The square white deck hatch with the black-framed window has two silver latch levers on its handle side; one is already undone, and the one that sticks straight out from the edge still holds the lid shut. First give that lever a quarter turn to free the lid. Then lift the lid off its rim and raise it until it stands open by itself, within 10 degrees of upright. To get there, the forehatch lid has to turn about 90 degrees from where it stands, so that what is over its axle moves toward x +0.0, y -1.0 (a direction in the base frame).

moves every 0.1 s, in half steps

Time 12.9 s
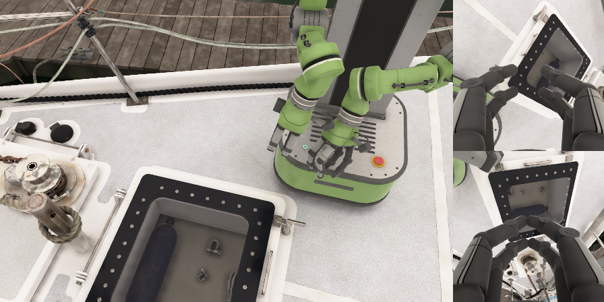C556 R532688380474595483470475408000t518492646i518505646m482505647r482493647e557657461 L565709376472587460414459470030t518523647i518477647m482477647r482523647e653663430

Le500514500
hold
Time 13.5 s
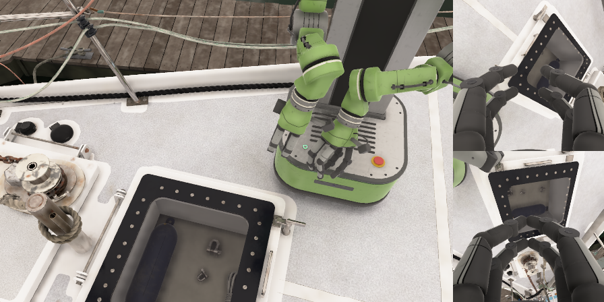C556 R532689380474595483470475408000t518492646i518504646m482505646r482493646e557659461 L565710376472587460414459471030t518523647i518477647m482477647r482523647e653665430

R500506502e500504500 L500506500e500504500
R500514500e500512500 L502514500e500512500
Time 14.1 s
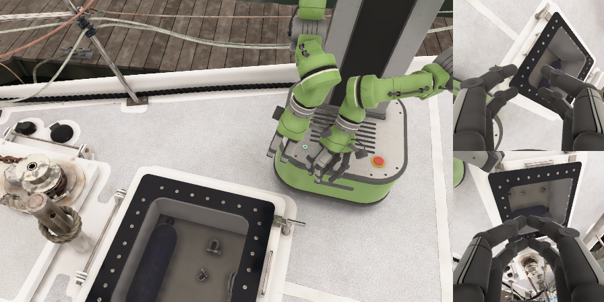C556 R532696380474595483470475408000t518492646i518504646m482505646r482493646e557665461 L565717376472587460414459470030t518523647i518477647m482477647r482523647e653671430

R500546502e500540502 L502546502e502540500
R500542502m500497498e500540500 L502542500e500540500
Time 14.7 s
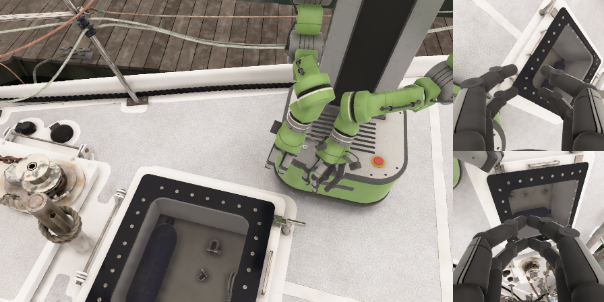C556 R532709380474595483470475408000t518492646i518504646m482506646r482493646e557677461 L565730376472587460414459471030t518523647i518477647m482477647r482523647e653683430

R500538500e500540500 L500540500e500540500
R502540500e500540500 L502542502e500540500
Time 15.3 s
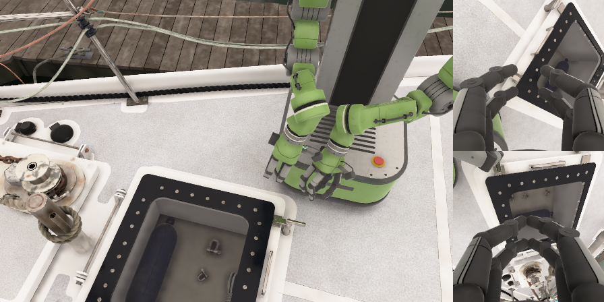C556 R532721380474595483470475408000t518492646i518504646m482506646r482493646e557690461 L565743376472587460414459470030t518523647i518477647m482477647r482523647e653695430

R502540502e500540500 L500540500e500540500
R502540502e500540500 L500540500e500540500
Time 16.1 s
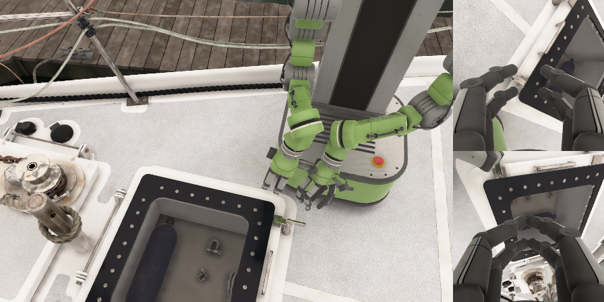C556 R532738380474595483470475408000t518492646i518505646m482506646r482493646e557706461 L565759376472587460414459470030t518523647i518477647m482477647r482523647e653712430

R502538502e500540500 L500538500e500540500
R502538502e500540500 L500538500e500540500
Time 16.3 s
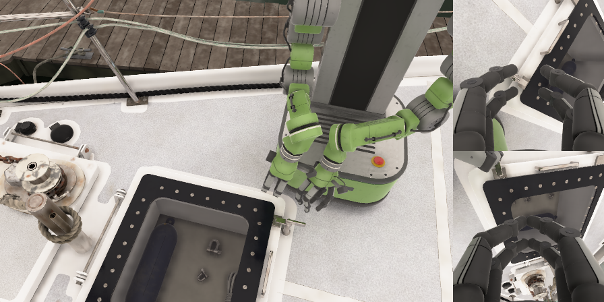C556 R532742380474595483470475408000t518492646i518505646m482506646r482493646e557710461 L565763377472587460414459471030t518523647i518477647m482477647r482523647e653716430

R500538500e500540500 L502540500e500540500
R500538500e500540498 L502540500e500540500
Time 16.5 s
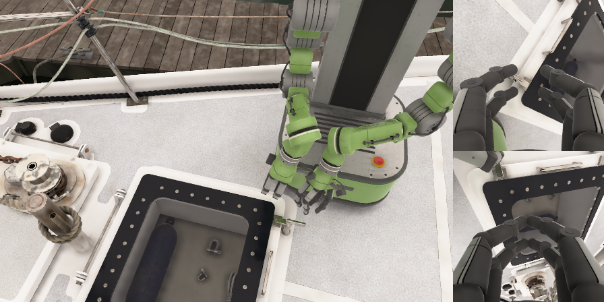C556 R532745380474595483470475408000t518492646i518505646m482506646r482493646e557714461 L565766377472587460414459470030t518523647i518477647m482477647r482523647e653720430

R500540500r500504499e500540500 L500540500e500540500
R500540500e500540500 L500538500e500538500
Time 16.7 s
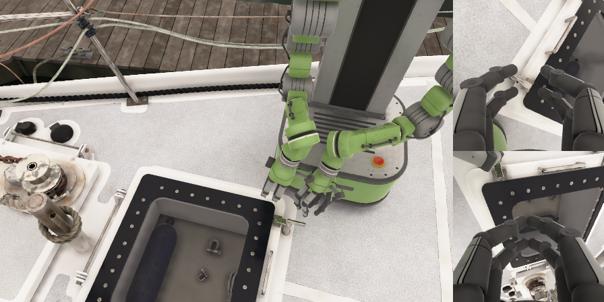C556 R532750380474595483470475408000t518492646i518505646m482506646r482493646e557719461 L565771376472587460414459470030t518523647i518477647m482477647r482523647e653724430

R500538500e500538500 L500538500e500538500
R502534500e500536500 L500534500e500538500
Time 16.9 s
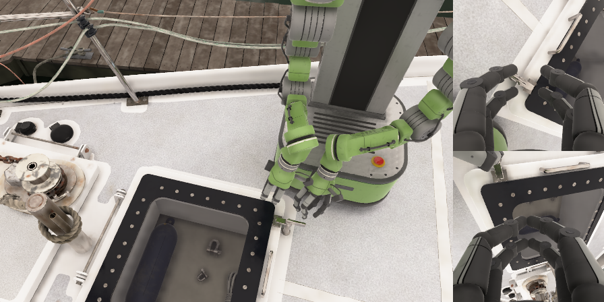C556 R532754380474595483470475408000t518492646i518505646m482506646r482493646e557723461 L565775376472587460414459470030t518523647i518477647m482477647r482523647e653728430

R502528500e500534498 L500528500e500538500
R500520500e499530496 L500520500e498532500
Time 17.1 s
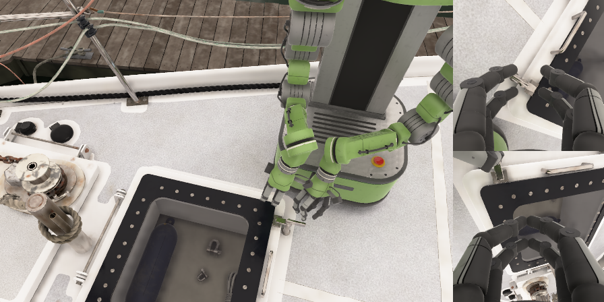C556 R532757380474595483470475408000t518492646i518505646m482506646r482493646e557726461 L565778376472587460414459470030t518523647i518477647m482477647r482523647e653732430

R500510500 L500512500e500520500
Le500508500
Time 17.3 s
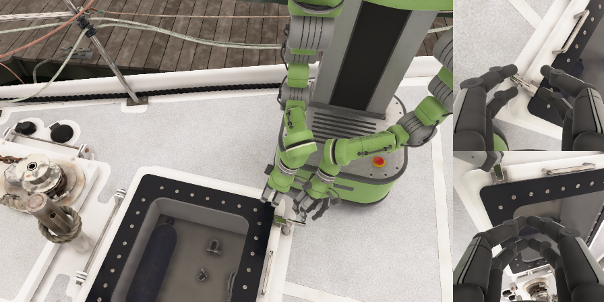C556 R532758380474595483470475408000t518492646i518505646m482506646r482493646e556728461 L565780376472587460414459470030t518523647i518477647m482477647r482523647e653735430

hold
hold
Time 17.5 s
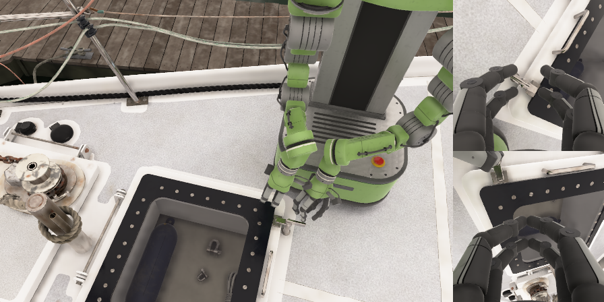C556 R532758380474595483470475408000t518492646i518505646m482506646r482493646e556729461 L565780376472587460414459471030t518523647i518477647m482477647r482523647e653735430

R493498507502498502500i500496498 L495514505503496496500
R485496513504494503500 L493530507505492495500
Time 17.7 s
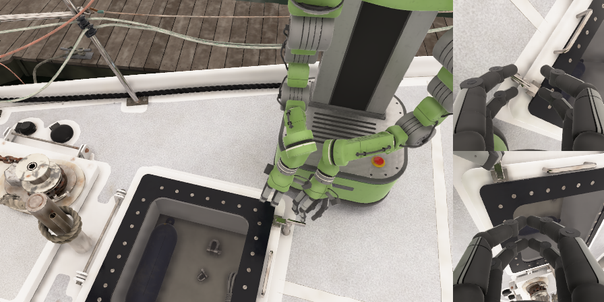C556 R532758380473595483470476408000t518492646i518505646m482506646r482493646e557728461 L565781377473588460414460469030t518523647i518477647m482477647r482523647e652735430

R478494518504492503500 L491546506507488493500
R476494520505490505500 L493556503508486491500
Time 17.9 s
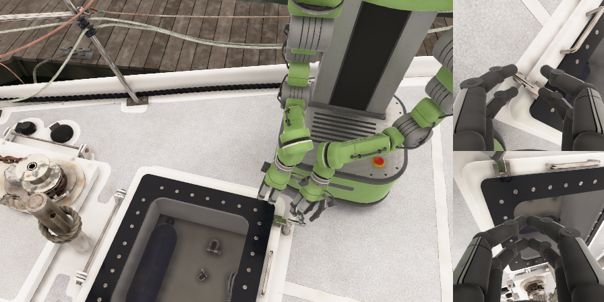C556 R529758382473595484474477406000t518492646i518505646m482506646r482493646e557728462 L564787377478590462414464464030t518523647i518477647m482477647r482523647e650735429

R476492520505490507500 L496560499508486489500
R475494522507490507500 L499558496508488489500
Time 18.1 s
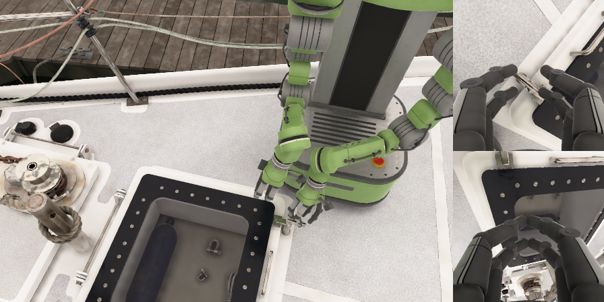C556 R526757384471595485478478405000t518492646i518505646m482506646r482493646e557728463 L564793377484592463415468458030t518523647i518477647m482477647r482523647e646735428

R475494524509488508500 L499548494506490491500
R475494526508488510500 L500536490505492493500
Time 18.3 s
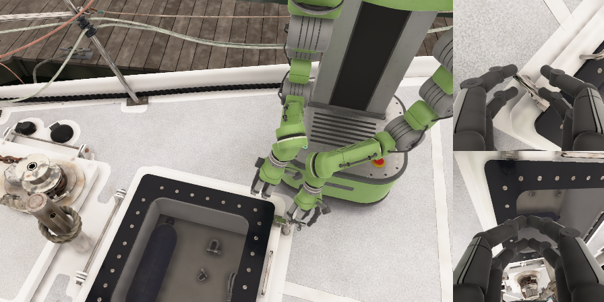C556 R524757387469594487483481403000t518492646i518505646m482506646r482493646e558727465 L563798377488593465415472455030t518523647i518477647m482477647r482523647e643735427

R475492526508488512500 L499520485501498496500
R477494526510490512500 L498508481
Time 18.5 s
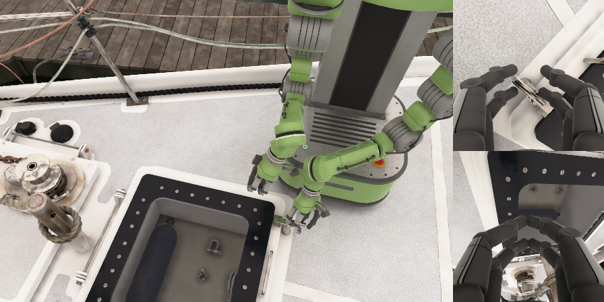C556 R521756390466593488488483402000t518492646i518505646m482506646r482493646e559726466 L563800375489593465415473454030t518523647i518477647m482477647r482523647e641735426

R481496527511490514500i500496499 L494502478496506501500
R484498528513490517500 L491498474494508501500
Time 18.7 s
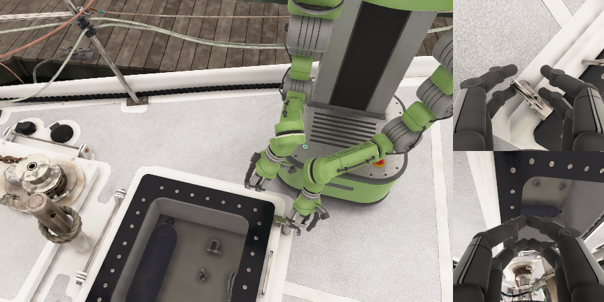C556 R519756392463592490491486401000t518492646i518505646m482506646r482493646e559726468 L563800374489593465415473455030t518523647i518477647m482474647r482523647e641735425

R489496526515490517500r500503498 L487496471491512502500
R493498527515492519500 L483496472491514504500m500504499
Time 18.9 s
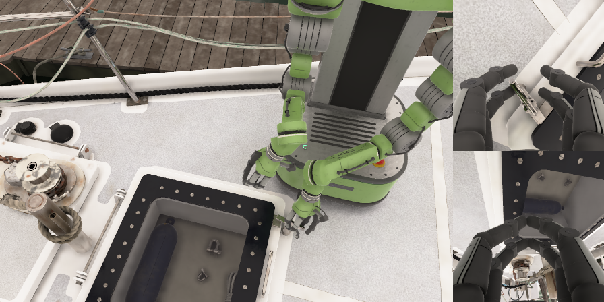C556 R518755395458590493495490401000t518492646i518505646m482506646r482493646e559725470 L562800371487592463413472459030t518523647i518477647m482473647r482523647e640735425

R497500528514492521500 L480498476491516506500m500506499
R499500528512494523500 L476496477493516507500m500507499
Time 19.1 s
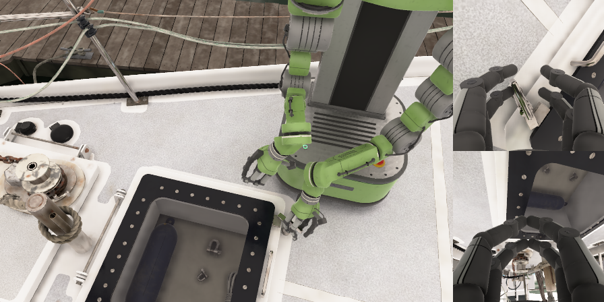C556 R517755398450586497500496400000t518492646i518505646m482506646r482493645e558724472 L560800368483591461411469466030t518523647i518477647m482472647r482523647e640735424

R503500529512496525500 L473496481493516507500m500509499
R506502530511496527500 L469496484492516509500m500510499
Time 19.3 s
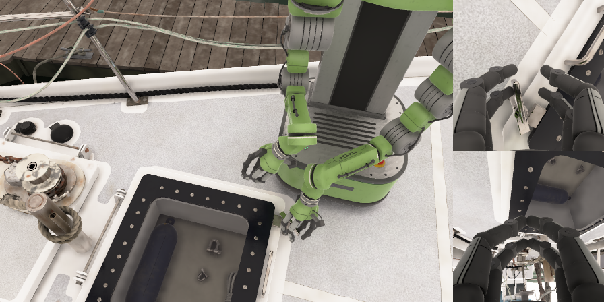C556 R517755401442582499501500400000t518492646i518505646m482506646r482493645e557724475 L557800367479590461410467471030t518523647i518477647m482471647r482523647e639735424

R511504529509496526500 L467496490492516509500m500511498
R515504527505496525500 L469496494495514507500m500512498
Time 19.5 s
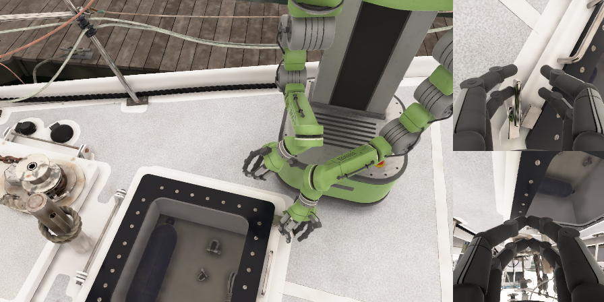C556 R518755404435576500503503400000t518492646i518505646m482506646r482493645e555723478 L554800366475588460409464477030t518523647i518477647m482472647r482523647e639735424

R517502526504496523500 L470496498495514505500m500513498
R518502522500496520500 L471496501497514506500m500514498
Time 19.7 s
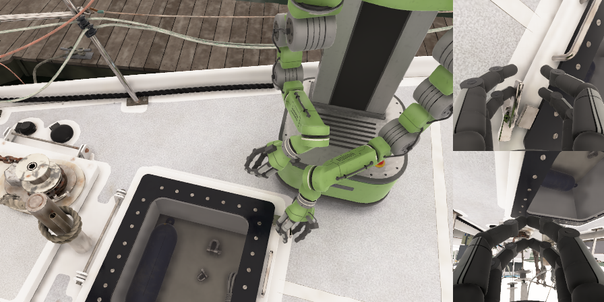C556 R520755407429570500504504400000t518492646i518505646m482506646r482493645e552722481 L552800365473588460409463482030t518523647i518477647m482473647r482523647e638735423

R519502516499496518500 L475496501497512506500m500514497
R518502512497496516500 L481496502497508506500m500514497
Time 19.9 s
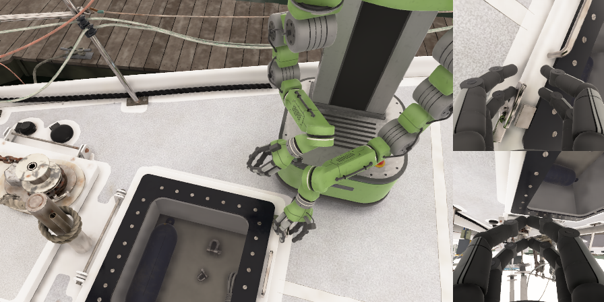C556 R521755408426567499505503400000t518492646i518505646m482506646r482493645e548721483 L550800365471587461408463485030t518523647i518477647m482474647r482523647e637735423

R511500506 Lm500514497
L491496502499502504500m500515496
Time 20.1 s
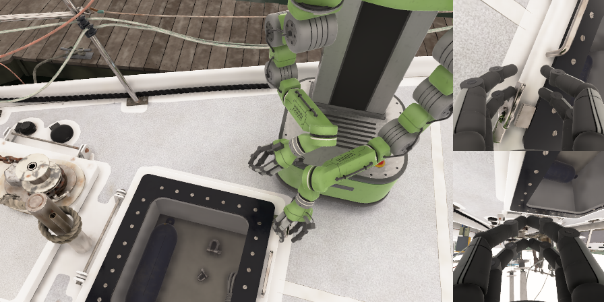C556 R522755409423564497506503400000t518492646i518505646m482506646r482493645e546721483 L550800366470587461408462487030t518523647i518477647m482473648r482523647e637735423

L492496500m500516496
Lm500517496
R502500500 L494494501500500502500m500517495
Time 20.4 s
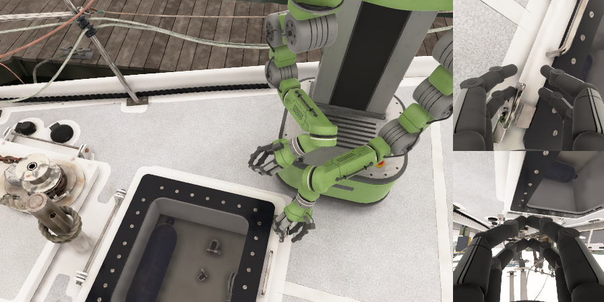C556 R522755409423564497506503400000t518492646i518505646m482506646r482493645e546721483 L550800366469587461408462488030t518523647i518477647m482473647r482523647e638735423

R511500504496498501500 L502486500498502500500m500518495
R521502508493494505500 L507478497496504499500
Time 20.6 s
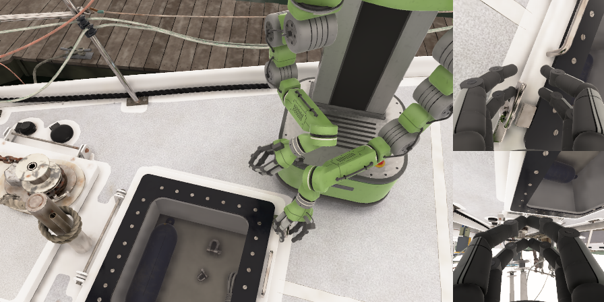C556 R523755409423564496506502400000t518492646i518505646m482506646r482493645e546721484 L550799366470587461408463488030t518523647i518477647m482476647r482523647e638735423

R527504509491490506500 L500462490496504499500m500516495
R529508508489488504500e458502504 L489456486496506499500
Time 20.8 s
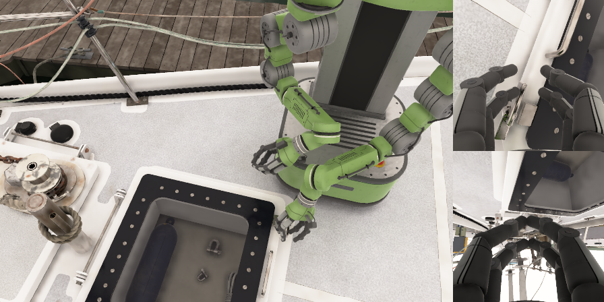C556 R526756410422562492510499400000t518492646i518505646m482506646r482493645e542720484 L551796365470587460407464491030t518523647i518477647m482481646r482523647e639735423

R535510501487486504500e458506494 L474462475494508499500
R540512493487486502500 L470478466493510497500m500499500e465488479
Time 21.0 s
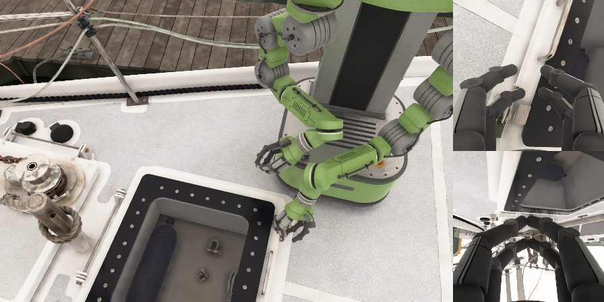C556 R528757410422561487513496401000t518492646i518505646m482506646r482493645e537721484 L549793363469586460407463493030t518523647i518477647m482488643r482523647e637735422

R547510487488484500500 L465492459495510493500m500489503
R552506482488482498500 L464502454496510491500m500488504
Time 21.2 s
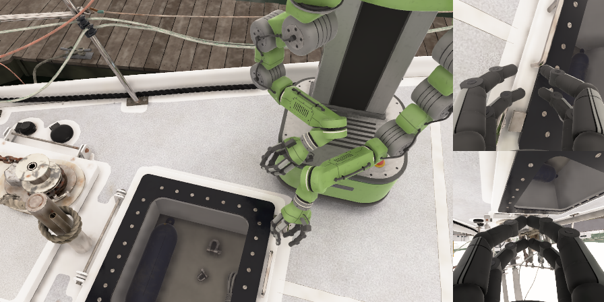C556 R534758409423559478520490403000t518492646i518505646m482506646r482493645e534720482 L545791358470586459406466498030t518523647i518477647m482486644r482523647e632733420

R559498479487480493500 L462512452498510491500m500491503
R565490480485478491500i500497498 L462516452500508492500
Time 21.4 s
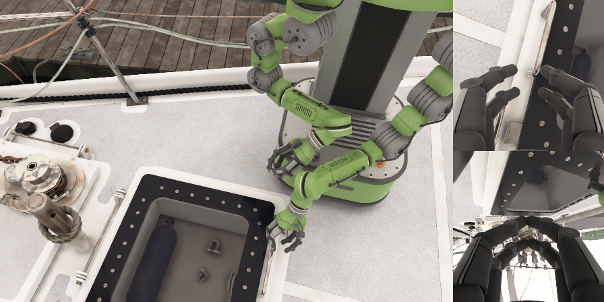C556 R538758407424559472525487404000t518492646i518505646m482506646r482493645e532721478 L542792355471586459405469501030t518523647i518477647m482480646r482523647e626731416

R570488487488476488500 L464518454502508490500
R571488493491476486500 L470522455506508489500m500499500
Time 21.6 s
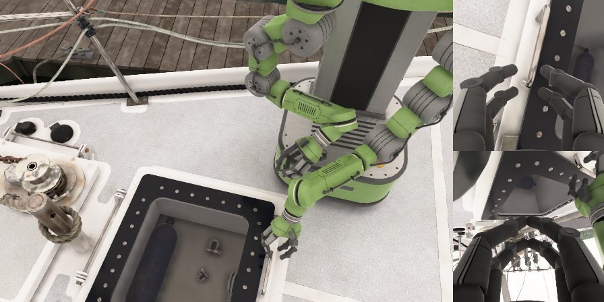C556 R547757404431561461534480408000t518492646i518505646m482506646r482493645e529721475 L537795349473588460404473504030t518523647i518477647m482477647r482523647e620729411

R569490499491478484500 L475524462508510489500
R563494502492478486500 L479526471510508490500
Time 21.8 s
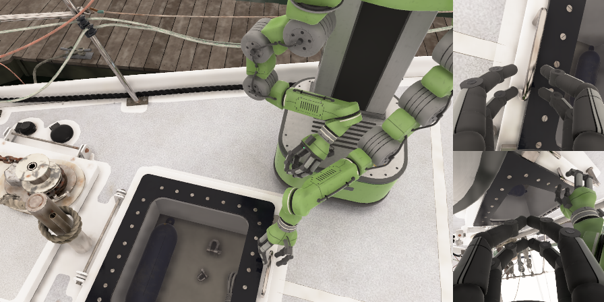C556 R554756404437563454540475412000t518492646i518505646m482506646r482493645e527721471 L535798344476590464403477507030t518523647i518477647m482477647r482523647e614725406

R551496502496482489500 L485526481510506490500
R537496499497486493500 L490520488508504491500
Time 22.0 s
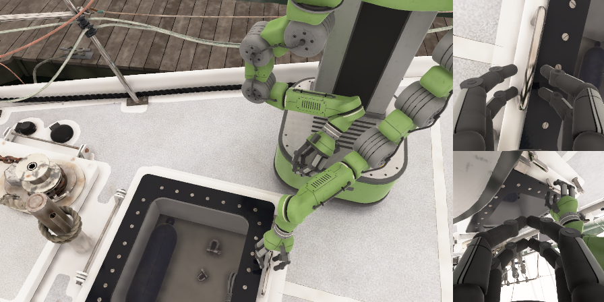C556 R560756404443564448545471415000t518492646i518505646m482506646r482493645e526722469 L533801342479592468402480508030t518523647i518477647m482477647r482523647e608721402

R523498498 L496510497503504494500
L500502500500502498500
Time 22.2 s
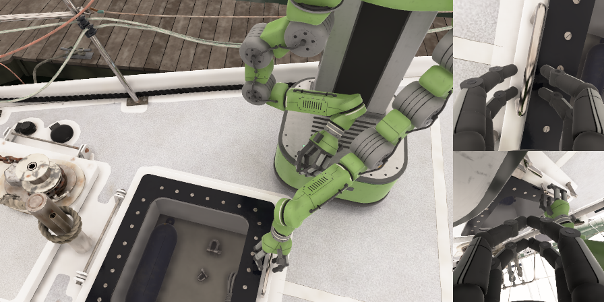C556 R562756403446564446547470417000t518492646i518505646m482506646r482493645e526722467 L532802342480593470402482509030t518523647i518477647m482477647r482523647e606718400

Rr500504499
R500498500
Lt500497500i500503500m500503500r500497500
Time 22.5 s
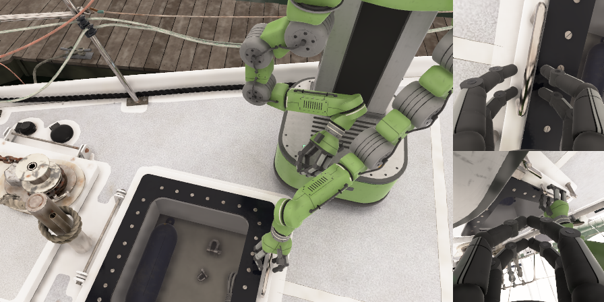C556 R563756403446565446547470417000t518492646i518505646m482506646r482493646e527722467 L533802342481593470402483509030t518523647i518477647m482477647r482523647e606718400

Lt500495500i500505500m500505500r500495500
Ri500496499 Lt500495500i500505500m500505500r500495500
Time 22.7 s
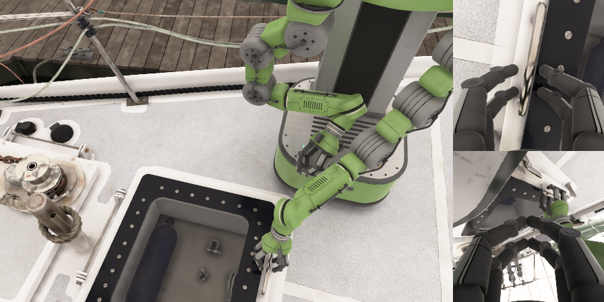C556 R563756403446565446547470417000t518492646i518505646m482506646r482493646e527722467 L533802342481593470402483509028t518522647i518478647m482478647r482522647e606718400

Lt500495500i500505500m500505500r500495500
Lt500495500i500505500m500506500r500495500
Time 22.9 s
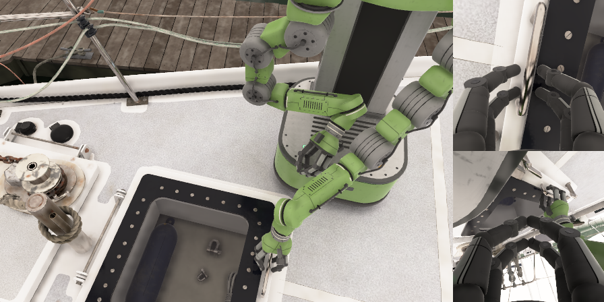C556 R563756403446565446547470417000t518492646i518505646m482506646r482493646e527722467 L533802342481593470402483509020t518518647i518482647m482482647r482518647e606718400

Ri500496498 Lt500495500i500505500m500505500r500495500
Lt500495500i500505500m500506500r500495500
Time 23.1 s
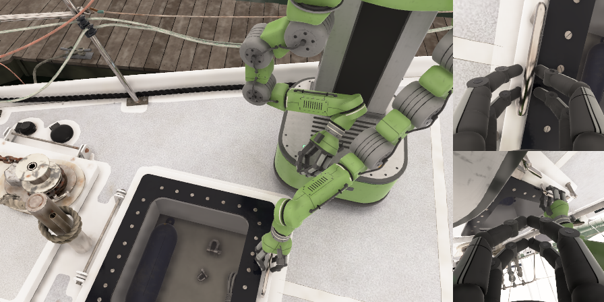C556 R563756403446565446547470417000t518492646i518505646m482506646r482493646e527722467 L533802342481593470402483509015t518515647i518484647m482484647r482516647e606718400

Lt500495500i500505500m500506500r500495500
Lt500495500i500505500m500506500r500495500
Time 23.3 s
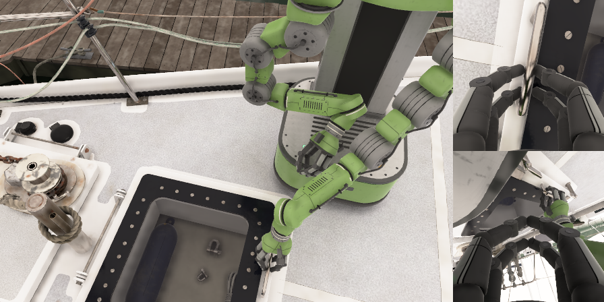C556 R563756403446565446547470417000t518492646i518505646m482506646r482493646e527722467 L533802342481593470402483509008t518511647i518488647m482488647r482512647e606718400

Lt500495500i500505500m500506500r500495500
Lt500500499i500506500m500506500r500494500
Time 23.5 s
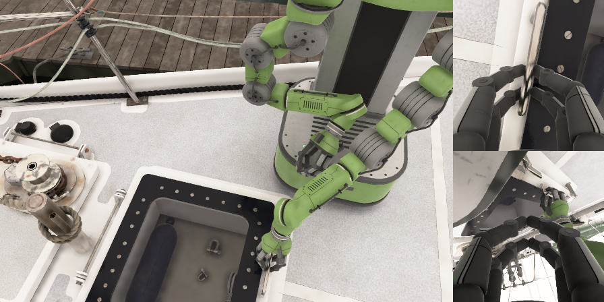C556 R563756403446565446547470417000t518492646i518505646m482506646r482493646e527722467 L532802342481593470402483509004t518510647i518490647m482491647r482510647e606718400

Lt500501500i500506500r500495500
Lt500492496i500510495m500510495r500490495
